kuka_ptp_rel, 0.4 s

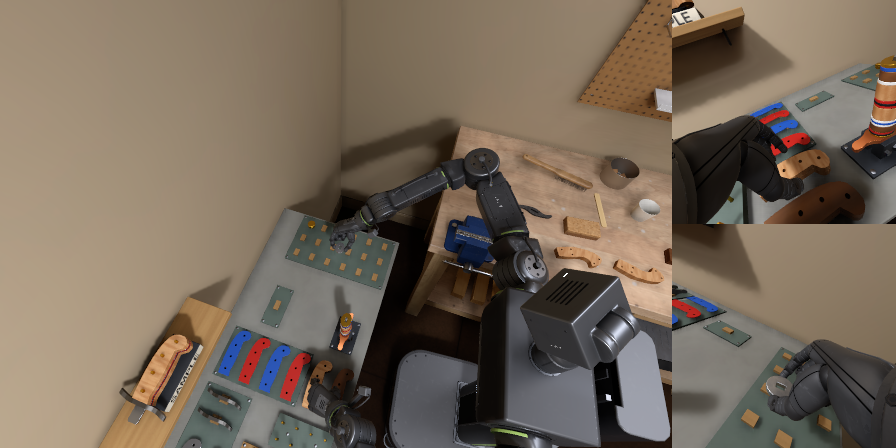R joints 107 73 -122 109 78 -28 51, 537 -280 87, 4 42 -91, 100 -2 4, 13, tips 13 22 104, 13 59 105, 6 37 53, -8 34 48, -18 34 44. L joints 107 58 -124 128 42 -37 96, 474 122 83, 0 -40 -92, -99 12 -5, 24, tips 13 -14 104, 13 -64 106, 6 -36 62, -8 -34 55, -18 -33 50. Torso joints 740. Base. Camera 409 237 1122, 14 -50 -86, -97 -25 -1

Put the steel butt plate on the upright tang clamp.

R: PTP_REL {A1 2.41, A2 -5.77, A3 5.69, A4 11.41, A5 -11.11, A6 -12.18, A7 22.62}
R: GRIP(0.0)
R: SET_ring({ring_x -1.0, ring_y 1.0, ring_z -0.7})
R: SET_little({little_x -0.3, little_y 0.9, little_z -1.1})
L: PTP_REL {A1 0.05, A2 0.00, A3 -0.01, A4 -0.01, A5 0.06, A6 0.01, A7 -0.04}
